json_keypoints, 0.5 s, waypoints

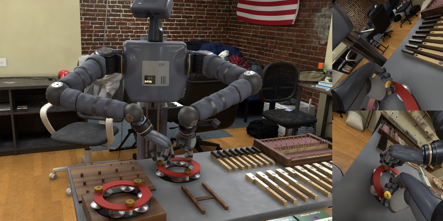R 451 5 43, 0 0 -100, 4 100 0, 15, tips 16 30 125, 23 58 124, 5 61 123, -10 42 56, -22 42 51. L 410 119 46, 0 0 -100, 99 -11 0, 13, tips 22 -32 124, 24 -59 125, 6 -61 125, -10 -43 56, -22 -42 51. Base. Camera 1655 -99 584, -96 9 -27, 9 100 3
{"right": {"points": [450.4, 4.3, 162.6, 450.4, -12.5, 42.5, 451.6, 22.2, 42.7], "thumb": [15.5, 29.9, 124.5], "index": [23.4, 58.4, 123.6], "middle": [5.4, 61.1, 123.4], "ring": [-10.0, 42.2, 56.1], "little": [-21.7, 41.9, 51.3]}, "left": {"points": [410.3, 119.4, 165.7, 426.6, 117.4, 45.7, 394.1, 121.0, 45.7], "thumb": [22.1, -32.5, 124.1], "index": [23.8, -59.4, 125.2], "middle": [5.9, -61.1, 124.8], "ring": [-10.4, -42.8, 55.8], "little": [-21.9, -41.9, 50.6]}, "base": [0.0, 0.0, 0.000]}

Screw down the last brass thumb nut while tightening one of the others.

{"right": {"points": [451.8, 4.1, 161.7, 451.5, -6.6, 41.8, 452.2, 13.8, 41.7], "thumb": [17.7, 57.9, 113.9], "index": [21.8, 49.1, 120.8], "middle": [5.4, 52.4, 120.5], "ring": [-9.9, 42.3, 55.9], "little": [-21.2, 41.5, 51.6]}, "left": {"points": [411.2, 117.3, 165.9, 433.3, 116.1, 45.9, 389.0, 118.1, 45.9], "thumb": [20.9, -25.2, 124.3], "index": [23.7, -66.7, 125.4], "middle": [5.8, -67.1, 124.9], "ring": [-10.5, -42.4, 57.8], "little": [-21.7, -41.4, 52.0]}, "base": [-0.1, -0.1, 0.000]}
